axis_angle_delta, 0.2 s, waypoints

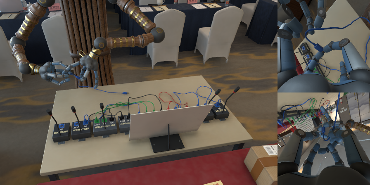R 512 -135 223, 27 95 -11, -29 19 94, 47, tips 0 -33 179, 35 0 179, 0 33 178, -34 0 179. L 525 -60 180, 17 -56 -81, -98 -10 -14, 5, tips 0 11 161, 115 0 177, 0 -13 160, -116 0 177. Base. Camera 1773 102 965, -79 15 -60, 19 98 0

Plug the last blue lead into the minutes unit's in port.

right position: 0.3 2.2 -0.7; rotation: -0.06 0.21 -0.97 0.3; gripper: 4.8; thumb: 0.0 0.0 0.0; index: -0.1 0.0 -0.1; middle: 0.0 0.0 0.0; ring: 0.0 0.0 0.0
left position: 0.0 0.0 0.0; rotation: 0.52 -0.72 -0.46 0.1; gripper: 0.0; thumb: 0.0 -1.4 -1.1; index: 0.0 0.0 0.0; middle: 0.0 2.1 -1.7; ring: 0.0 0.0 0.0
base: 0.0 0.0 0.0
